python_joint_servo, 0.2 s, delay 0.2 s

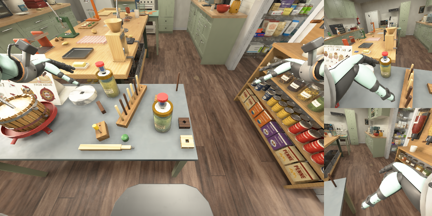R joints 29 68 18 125 95 -109 121, 488 -349 316, 41 49 -77, 77 -64 0, 60, tips 12 -10 103, 13 89 104, 6 36 62. L joints 51 110 -30 129 88 -58 123, 487 315 315, 39 -49 -78, -80 -60 -3, 81, tips 13 11 103, 20 -90 104, 5 -90 105. Torso joints 223. Base. Head 0 42. Camera 153 0 541, 63 0 -77, 0 -100 0
right.servo_j([0.505, 1.184, 0.314, 2.183, 1.665, -1.910, 2.115])
right.gripper.move(0.060)
right.move_thumb(0.012, -0.010, 0.103)
right.move_index(0.013, 0.089, 0.104)
right.move_middle(0.006, 0.036, 0.062)
left.servo_j([0.896, 1.927, -0.528, 2.258, 1.529, -1.019, 2.143])
left.gripper.move(0.081)
left.move_thumb(0.013, 0.011, 0.103)
left.move_index(0.020, -0.090, 0.104)
left.move_middle(0.005, -0.090, 0.105)
torso.move(0.223)
base.move(0.000, 0.000, 0.000)
head.move(-0.001, 0.732)

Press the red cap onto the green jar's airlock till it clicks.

right.servo_j([0.506, 1.184, 0.313, 2.182, 1.664, -1.910, 2.114])
right.gripper.move(0.061)
right.move_thumb(0.012, -0.011, 0.104)
right.move_middle(0.006, 0.037, 0.062)
left.servo_j([0.854, 2.041, -0.582, 2.197, 1.550, -0.852, 2.065])
left.move_index(0.020, -0.090, 0.103)
head.move(-0.003, 0.731)
